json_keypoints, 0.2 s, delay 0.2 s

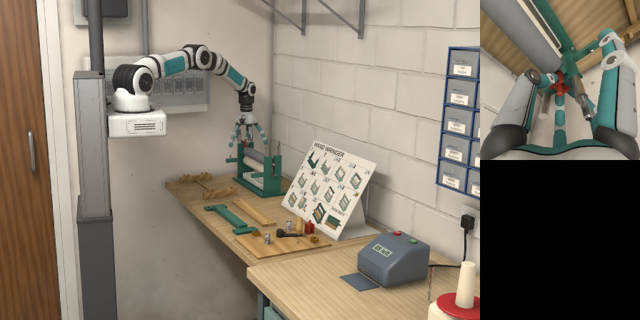R 607 472 1022, -1 0 -100, -16 99 0, 25, tips 0 -19 146, 89 -29 145, 12 17 146, -13 17 146, -90 -29 145. Base. Camera -77 -2045 1598, 24 94 -25, 97 -25 1
{"arm": {"points": [607.5, 472.4, 1142.3, 610.4, 450.2, 1022.3, 603.2, 494.1, 1022.3], "thumb": [0.0, -18.9, 146.3], "index": [89.2, -29.3, 144.9], "middle": [11.9, 16.8, 145.8], "ring": [-12.7, 17.1, 145.6], "little": [-89.5, -29.1, 145.2]}, "base": [0.0, 0.0, 0.000]}

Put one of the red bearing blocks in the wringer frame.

{"arm": {"points": [607.5, 472.3, 1141.8, 611.2, 444.4, 1021.8, 602.2, 499.4, 1021.7], "thumb": [0.0, -25.0, 146.7], "index": [90.2, -29.9, 145.1], "middle": [15.8, 21.6, 146.1], "ring": [-17.3, 22.0, 146.0], "little": [-89.2, -28.9, 145.4]}, "base": [0.1, 0.0, 0.000]}
